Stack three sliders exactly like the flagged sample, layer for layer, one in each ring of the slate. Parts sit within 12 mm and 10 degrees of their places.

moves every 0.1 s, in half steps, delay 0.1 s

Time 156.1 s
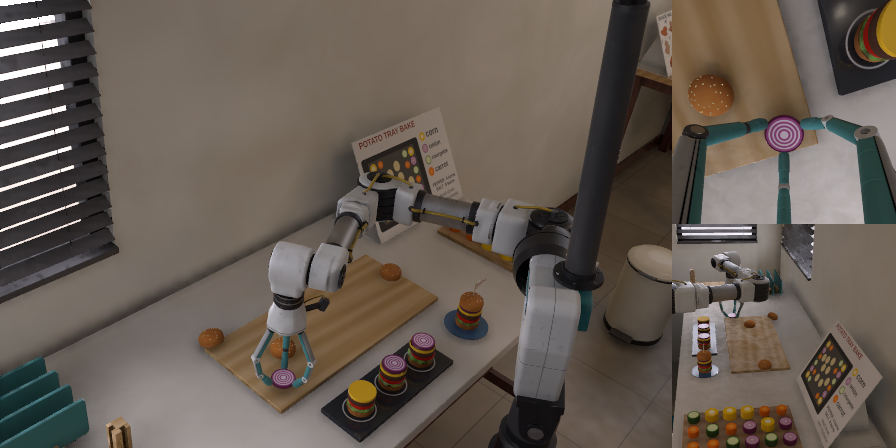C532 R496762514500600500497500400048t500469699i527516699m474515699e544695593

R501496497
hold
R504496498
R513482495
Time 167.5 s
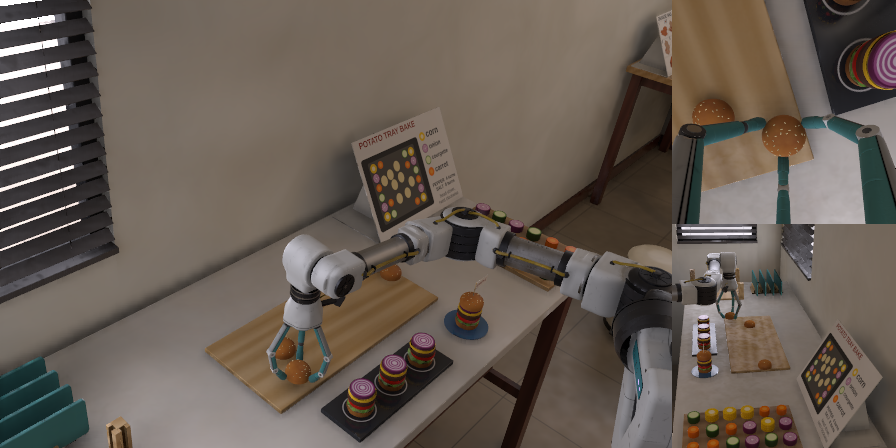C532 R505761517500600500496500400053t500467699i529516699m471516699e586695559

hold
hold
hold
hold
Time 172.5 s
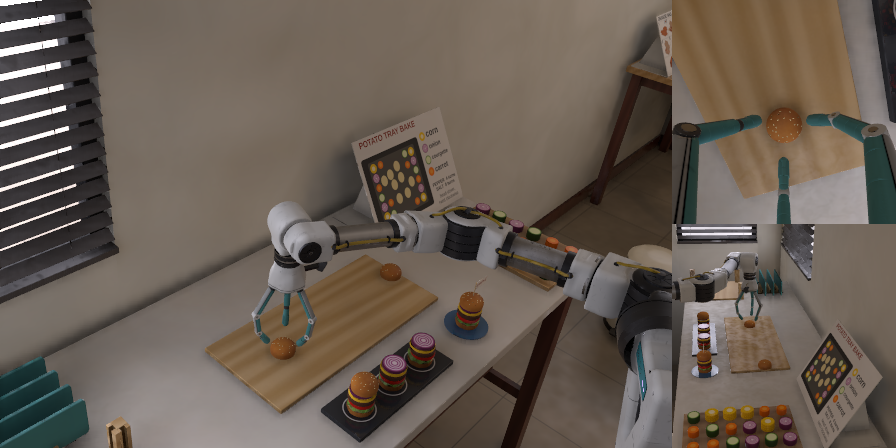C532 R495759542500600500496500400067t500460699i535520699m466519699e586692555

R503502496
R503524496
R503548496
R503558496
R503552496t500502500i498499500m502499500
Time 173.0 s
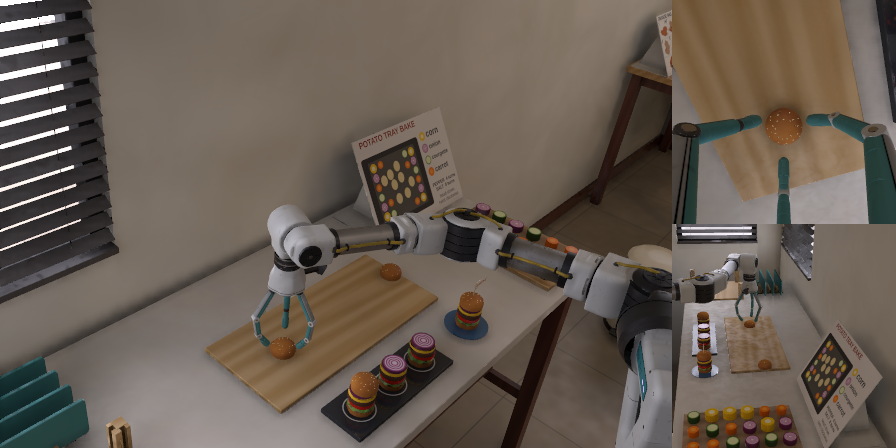C532 R495762542500600500496500400067t500460699i535520699m466519699e586694555

Rt500508500i493496500m507496500
Rt500501500i499500500m501500500
Rt500504500i494497499m505497499
R502496499t500501500i498499500m502499500
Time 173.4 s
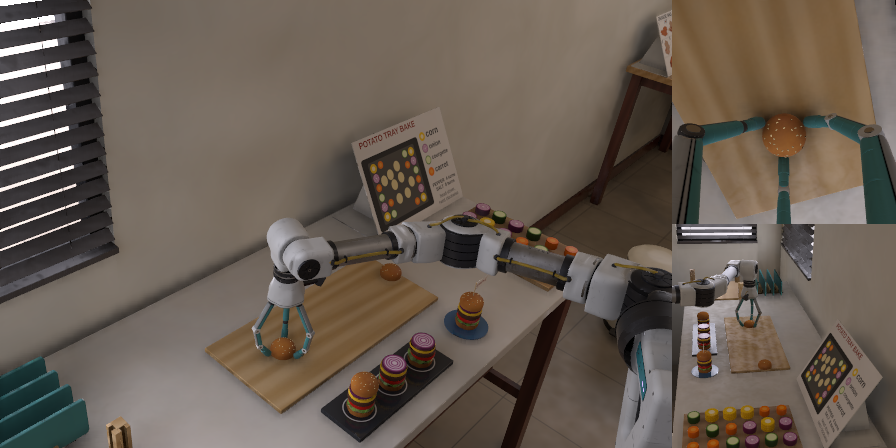C532 R495768542500600500496500400057t500465699i531518699m470517699e586698555

R502490499t500504501i496498501m503498501
R502480499t500501500i498499500m502499500
R501464497t500503500i495497499m505498499
R503454496t500503499
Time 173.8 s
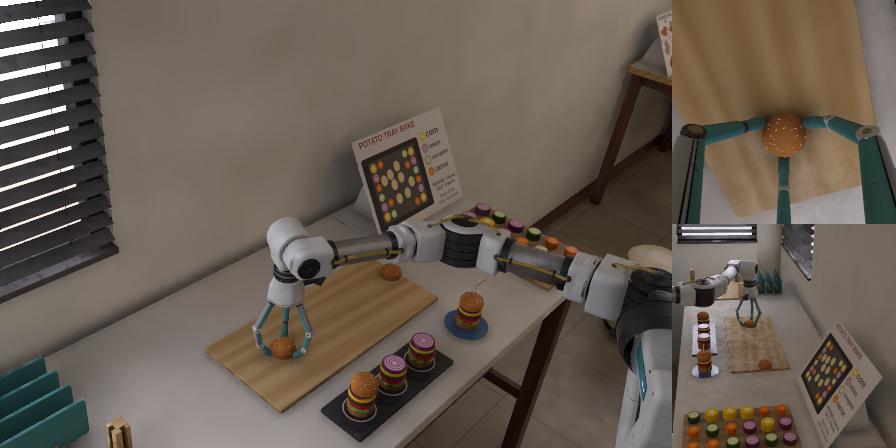C532 R495768542500600500496500400055t500466700i529517700m470517700e586697555

R503460496t500505499i494497499m506497499
hold
hold
hold
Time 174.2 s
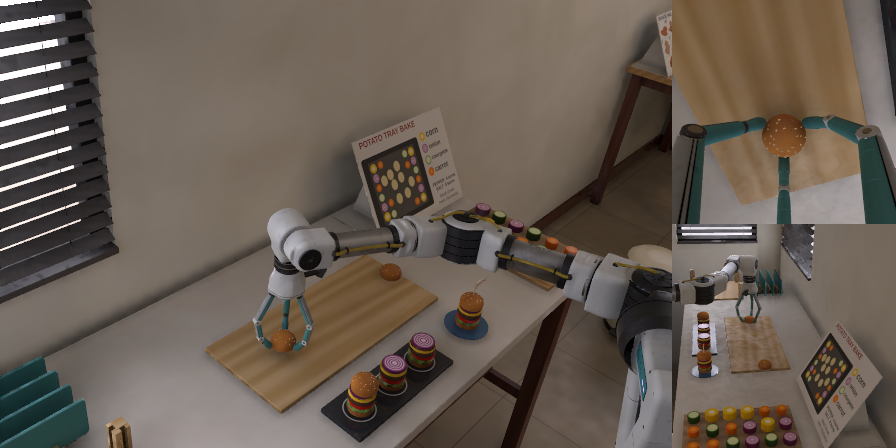C532 R495762542500600500496500400053t500467699i529517699m471517699e586695555

hold
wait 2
R528490490e518498527
R555484480e536498551
R593472470e559496580
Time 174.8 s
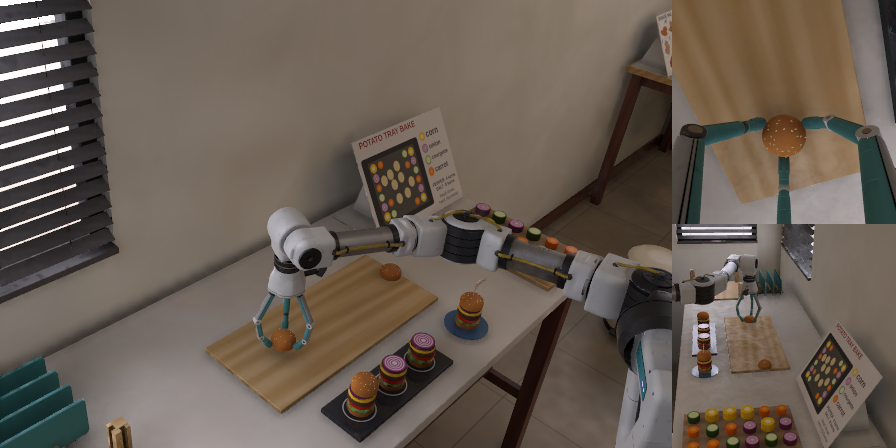C532 R495762542500600500496500400053t500467699i529517699m472516699e587695556

R616464463e570496588
R630458455e576496587
R636454454e574494577
R640454452e572492569
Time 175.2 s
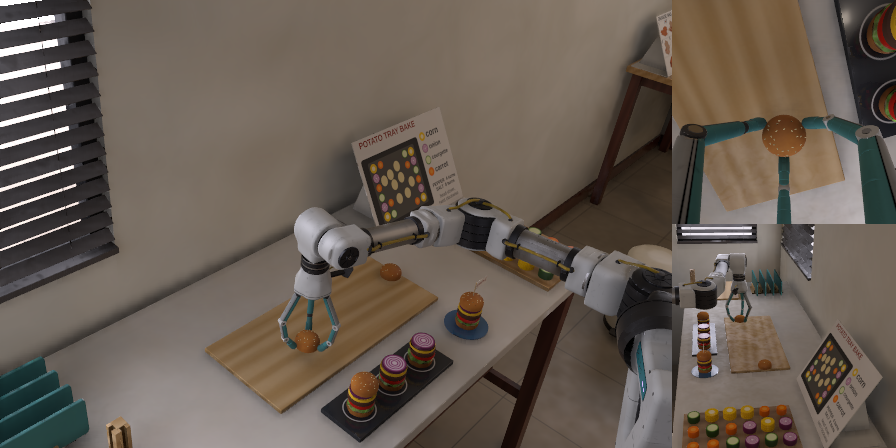C532 R511757537499600501496501400053t500467699i528517699m472516699e597694569

R640454452499500498500e570488561
R640458452
R638462453
R634478453
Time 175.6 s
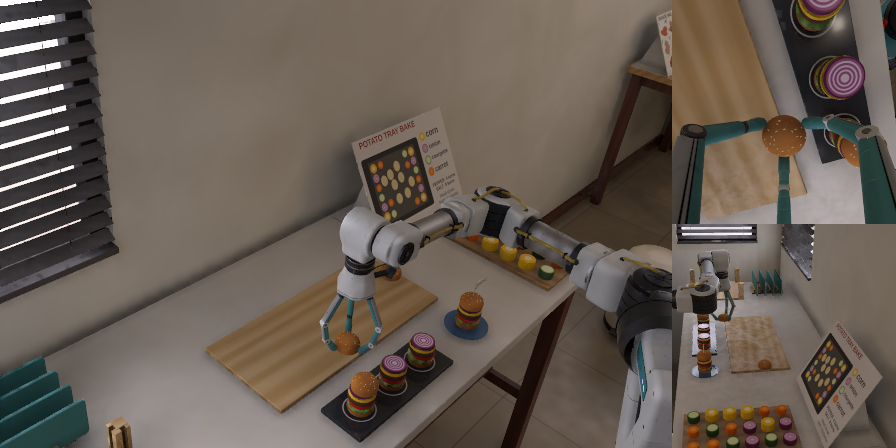C532 R532750530499600501496501400052t500467699i528517699m472516699e609692580

R622494457
R593516467
R561532478t500502500i496497499m504498499
R532532488t500501500i499499500m501499500
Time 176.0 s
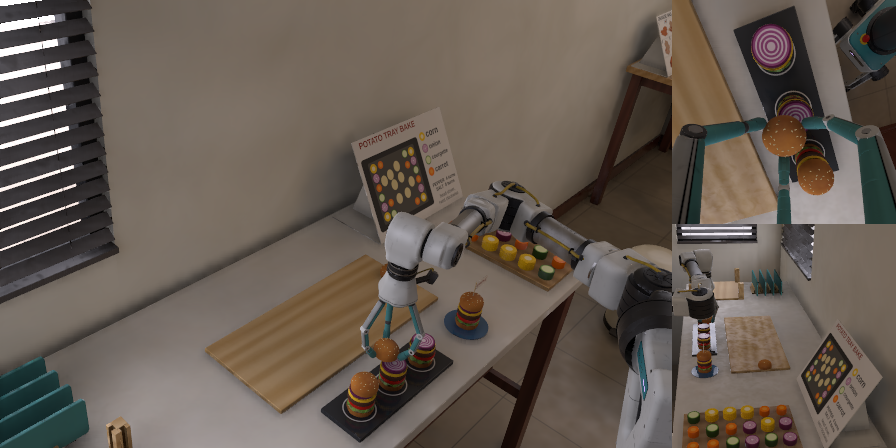C532 R551748523499600501496501400052t500467699i528517699m472516699e617692585

R514524493t500499500i501500500m499500500
Rt500499500i501501500m499501500
Rt500498500i502501500m498501500
R501500497t500497500i502502500m498502500
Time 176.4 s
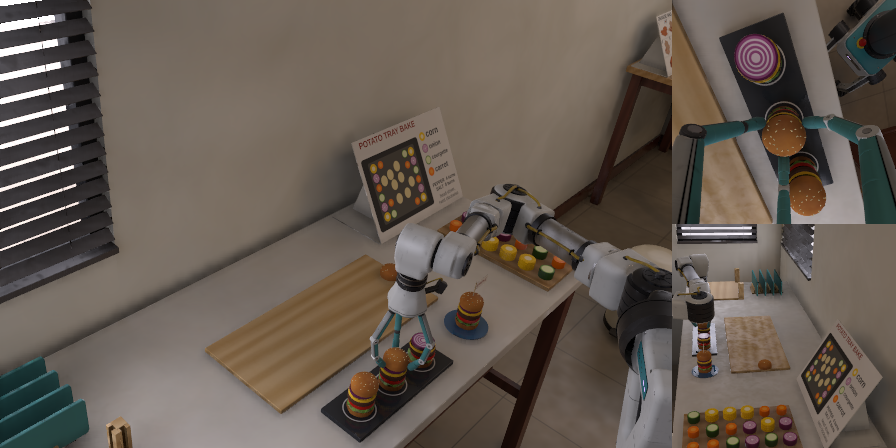C532 R555753522500600500496500400055t500466699i529517700m471517699e619694586

Rt500494500i505503500m495503500
hold
hold
hold
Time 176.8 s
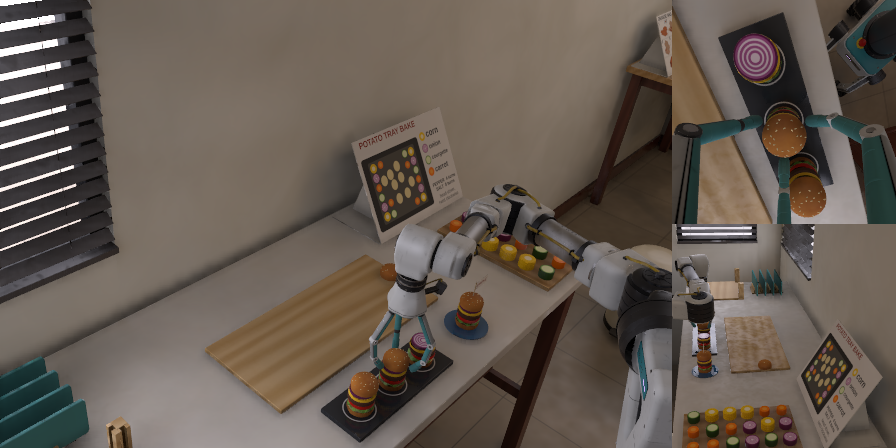C532 R555753522500600500496500400065t500460699i534520700m467520699e619694586

hold
R502470499
R502438504m499500500e505466504
R503404519
R505388540
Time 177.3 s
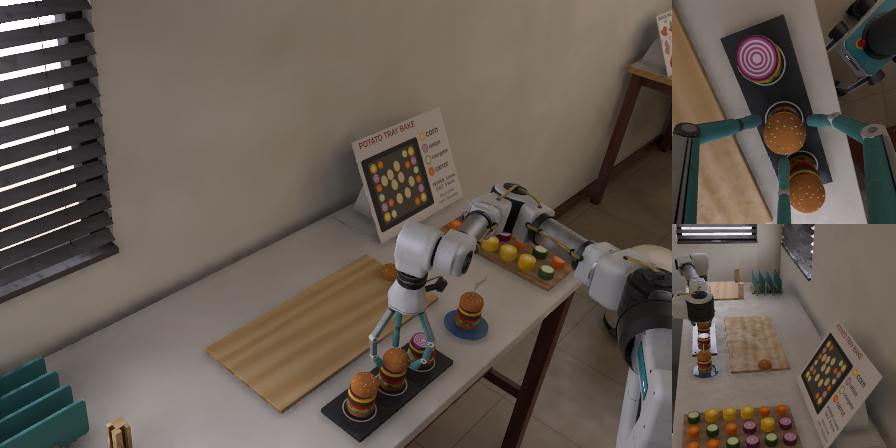C532 R555750522500600500496500400067t500460699i535520700m466520699e619693586

R507398575e551438525
R510422605e571448533
R512456627
R513484638
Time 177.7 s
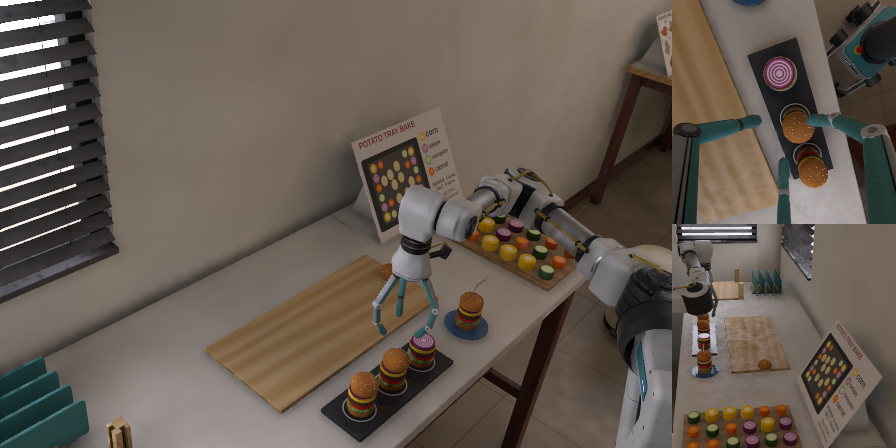C532 R556735532500600500496500400067t500460699i535520700m465520699e624683589

R513508642
R513524642
R512534640
R512540640e567522521
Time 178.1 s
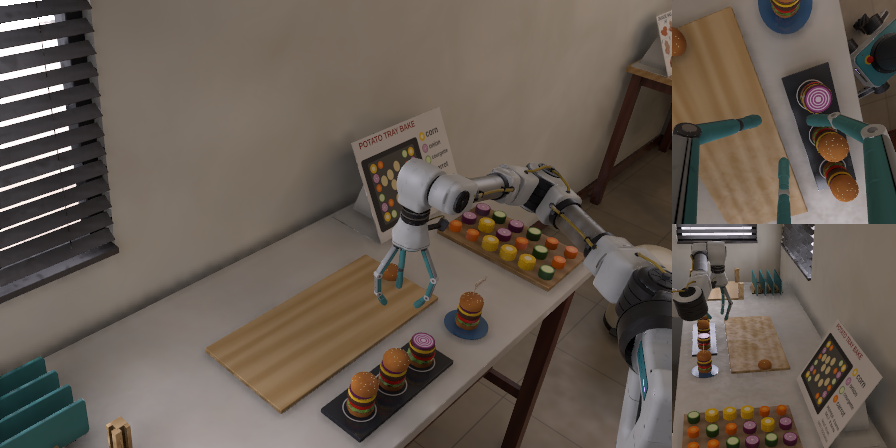C532 R558734554500600499496500400067t500460699i535520700m465520699e637684595

R511544638e566518518
R513546638
R512548636
R512550636
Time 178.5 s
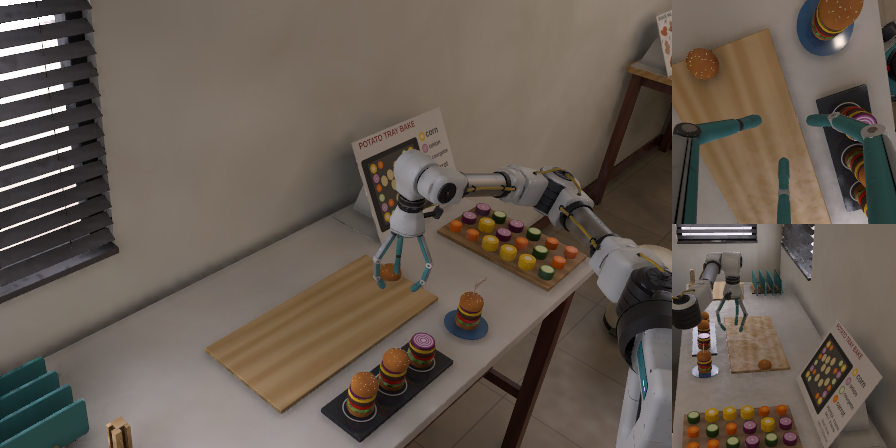C532 R559741576500600499496499400067t500460699i535520700m465520699e647687598

R512552636
R512550636
R513548633
R511546625
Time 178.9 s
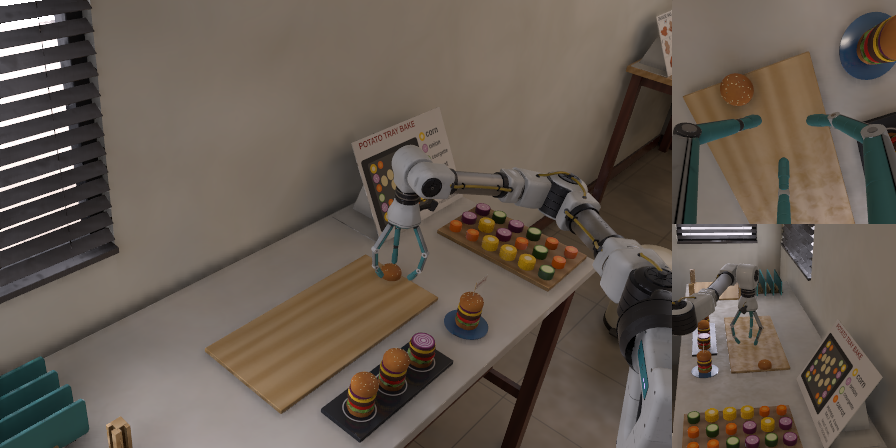C532 R561750598500600499496499400067t500460699i535520700m465520699e652690599

R510542607
R509534583e496506500
R506522551
R504510525
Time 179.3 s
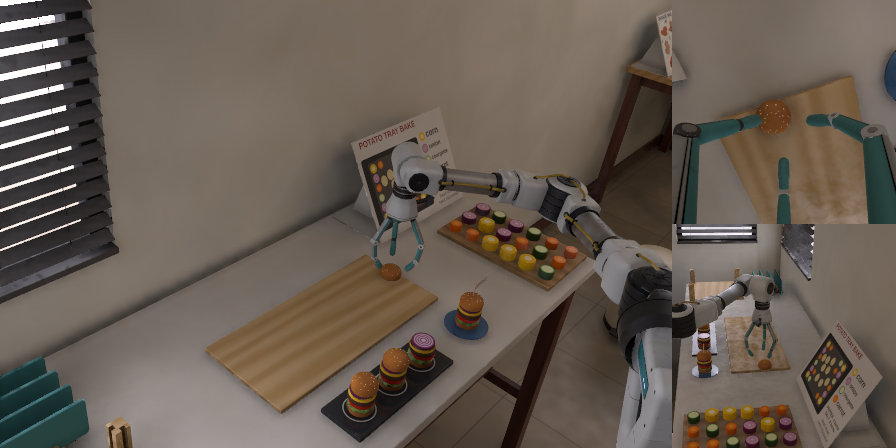C532 R562757617500600499496499400067t500460699i535520700m465520699e653692599

hold
hold
hold
hold
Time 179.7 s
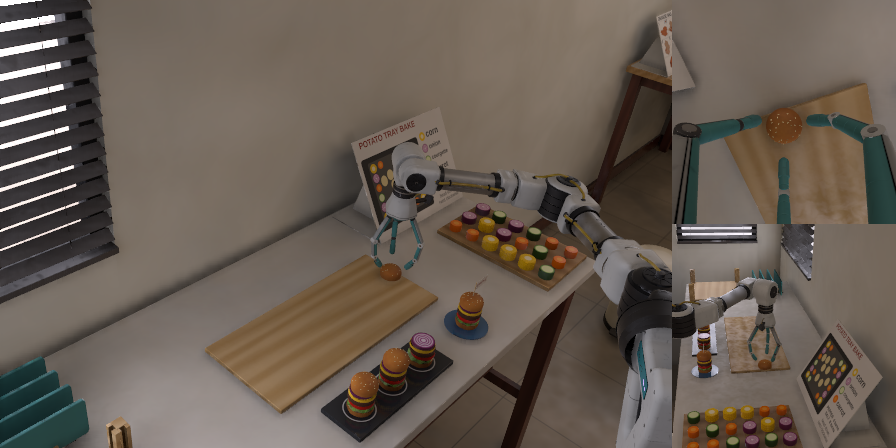C532 R563759620500600500496500400067t500460699i535520700m465520699e653692599

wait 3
R501494497
hold
hold
R502522495
R502548495
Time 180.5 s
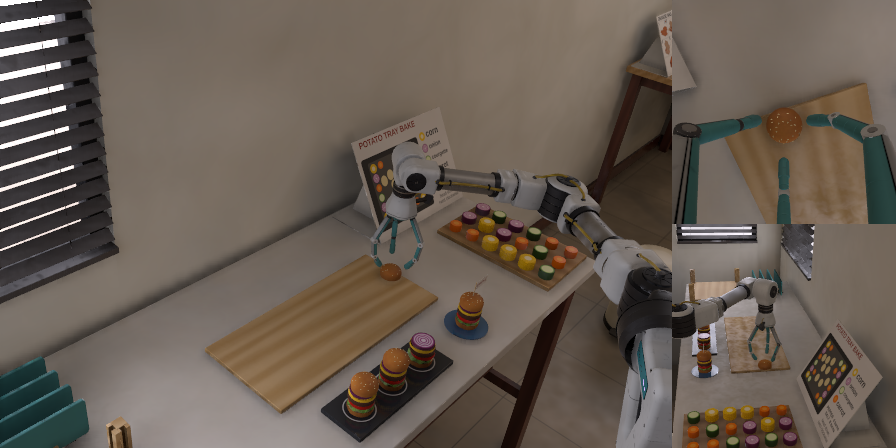C532 R563759620500600500496500400067t500460699i535520700m465520699e653692599

R502560495
R501550497t500502500i498498500m502499500
R501528497t500508500i493496500m507496500
Rt500502500i499499500m501500500
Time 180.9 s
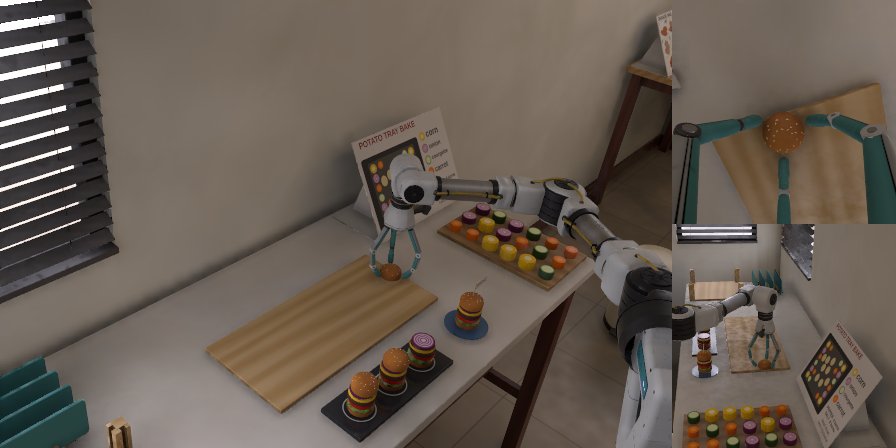C532 R563767620500600500496500400065t500461699i534519700m466519699e653694599

Rt500504499i494497499m506497499
R501496497t500502500i498499500m502499500
R501488497t500504500i496498500m504498500
R501480497t500501500m502499500
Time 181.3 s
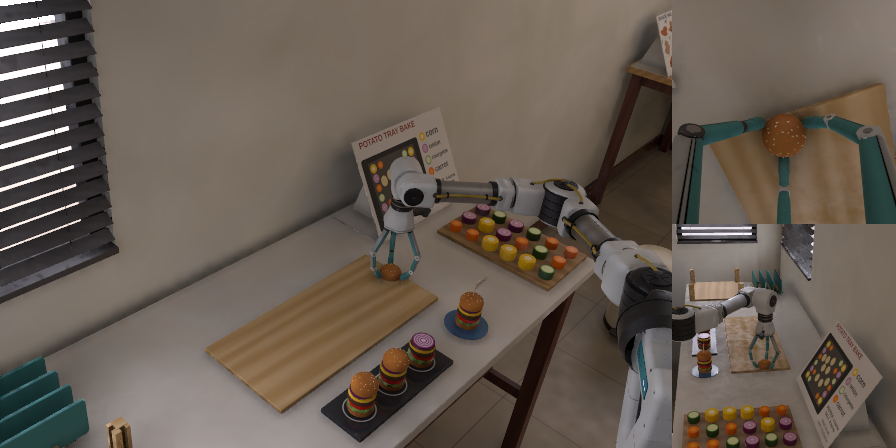C532 R563768620500600500496500400056t500466699i530517700m470517699e653695599

R501464497t500502500i494497499m505497499
R501454497
R501460497i495497499
R503474496t500503499
